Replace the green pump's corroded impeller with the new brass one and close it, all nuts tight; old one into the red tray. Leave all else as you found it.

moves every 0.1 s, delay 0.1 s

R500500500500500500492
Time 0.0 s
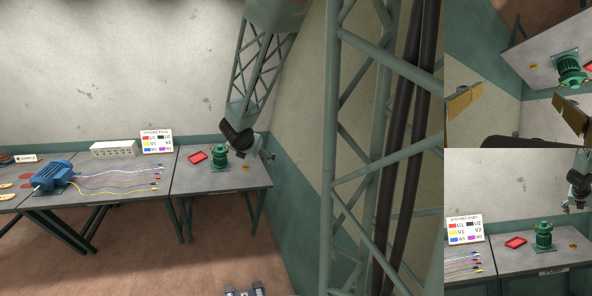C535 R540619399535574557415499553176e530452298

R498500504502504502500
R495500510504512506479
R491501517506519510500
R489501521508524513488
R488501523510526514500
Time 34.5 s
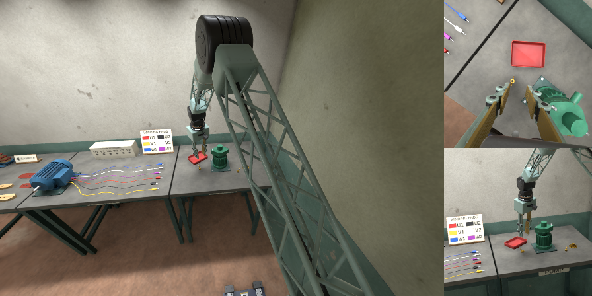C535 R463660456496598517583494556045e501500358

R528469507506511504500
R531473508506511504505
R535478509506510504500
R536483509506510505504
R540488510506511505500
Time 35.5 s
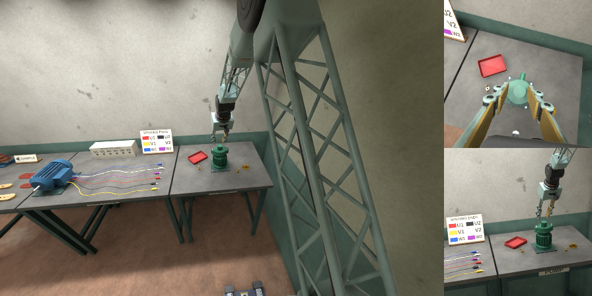C535 R497639464490591540597501523054e525481347

hold
hold
R500507500
R500514500
R500523501
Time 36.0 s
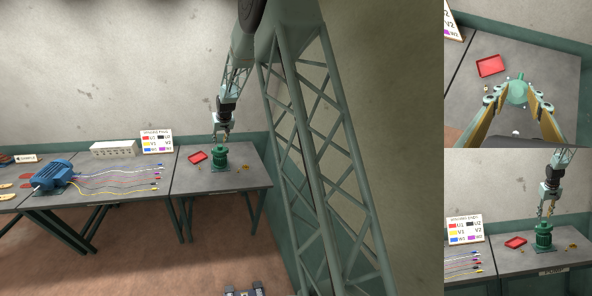C535 R497640464491591540597500523054e525481347

R500527500501500500500
R500523500
R500514500
hold
hold
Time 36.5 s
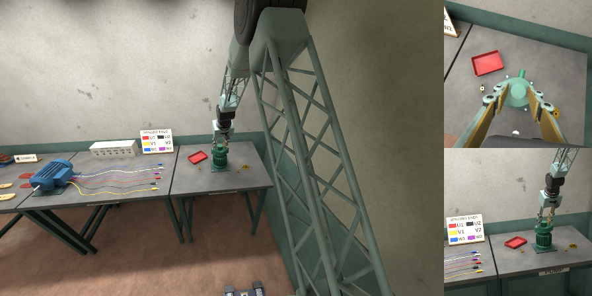C536 R497651464491591540597500523054e524487353

hold
R500500500500500500460
R500501500500500500460
R500501500500500500460
R500500500500500500460
R500500500500500500490
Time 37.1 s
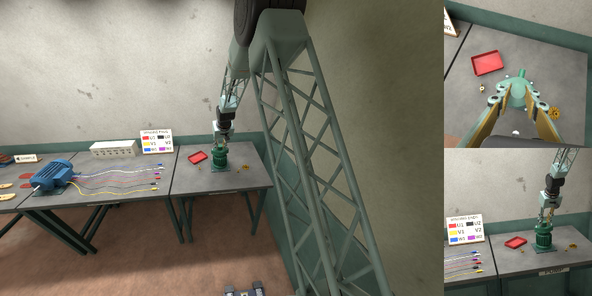C535 R497652464491591540597500523038e523487353

R500500500500500500490
R500500500500500500490
hold
hold
hold
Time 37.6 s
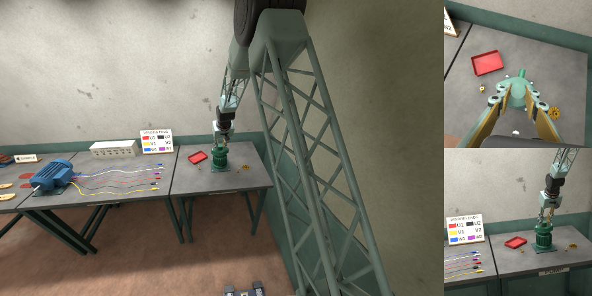C535 R497652464491591540597500523037e524487353

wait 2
R500492500
R500484499
R501477497
R501476492501500501500
R503484477
R504492463502500500500
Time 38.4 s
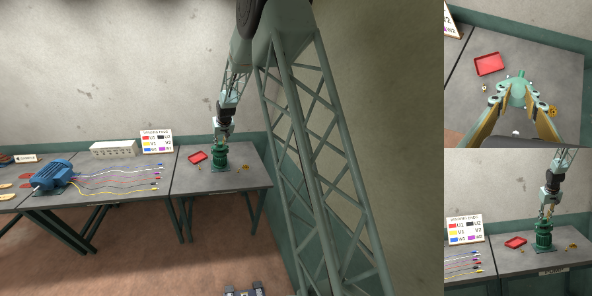C536 R498645463491591540597500523037e525482348

R505498455502499500500
R505500451
R505505457
R503513466
R503527475496500499500
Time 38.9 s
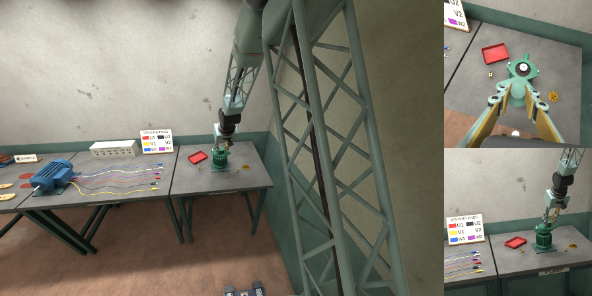C535 R500643440489589545597500523037e526472336

R501539481
R500548487498499499500
R500552491
R500553496
R500553498
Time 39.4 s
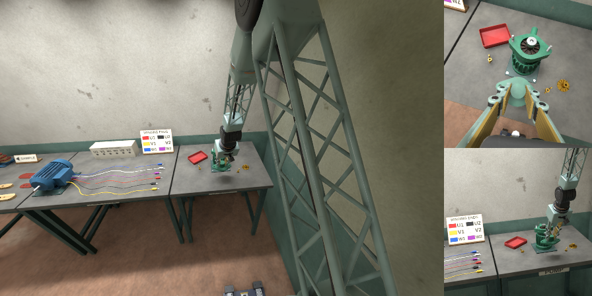C535 R501665431489590541597500524037e522482347

R501547499
R500539499499499500500
R500525499
R500513499499500500516
R500503499
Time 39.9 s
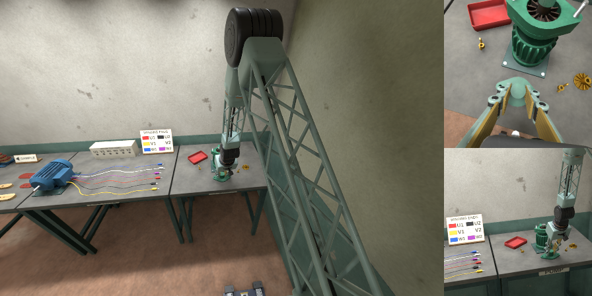C536 R501689430489591541597500525037e518499363

hold
R500501500
hold
hold
hold
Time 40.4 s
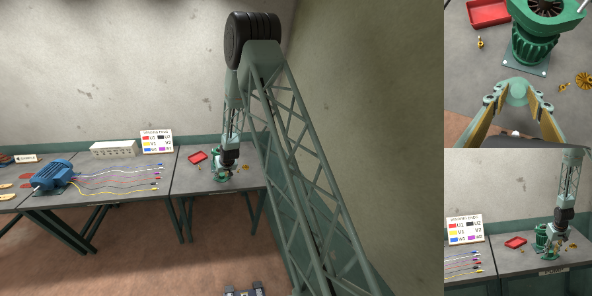C535 R501690430490591540597500525054e518500364

hold
R500493500
R500484500500501500500
R500470500498505502500
R500460502495510504496
R500452506491518505500
